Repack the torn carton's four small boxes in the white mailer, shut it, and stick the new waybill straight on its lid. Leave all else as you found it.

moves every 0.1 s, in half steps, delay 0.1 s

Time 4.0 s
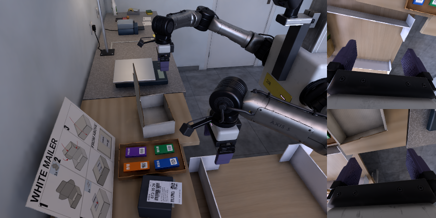C541 R499620472500600500488500599094e551586534 L537619346500600500488500599094e610585312

hold
R500496500 L500496500
R500486500e500488500 L500488500e500486500
R500474500e500472500 L500474500e500472500
R500460500e500460500 L500460500e500460500
R500452500e501456498 L500450500e499456502
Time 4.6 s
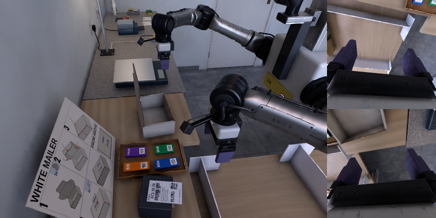C541 R499617472500600500488500599094e551583534 L537616346500600500488500599094e610582312

R500450500e501456498 L500450500e499456502
R500454500e500458500 L500454500e499458502
R500458500e500458500 L500458500e500460500
R500458500e500458500 L500458500e500458500
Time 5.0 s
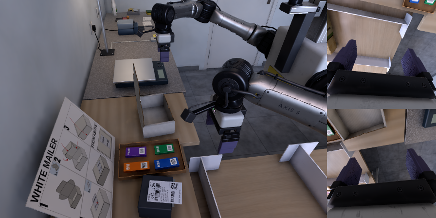C541 R499608472500600500488500599094e551574534 L537606346500600500488500599094e610573312

R500456500e500458500 L500458500e500458500
R500458500e500458500 L500460500e500458500
R500460500e500458500 L500458500e500458500
R500460500e500458500 L500458500e500458500
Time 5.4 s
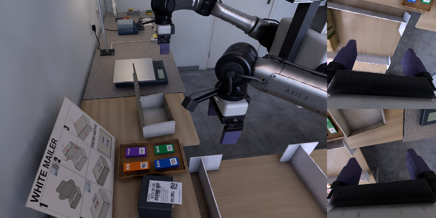C541 R499599472500600500488500599094e552565534 L537597346500600500488500599094e610564312

R500458500e500458500 L498458499e500458500
R500458500e500458500 L500460500e500458500
R500460500e500460500 L500460500e500460500
R500462500e500460500 L500460500e500460500
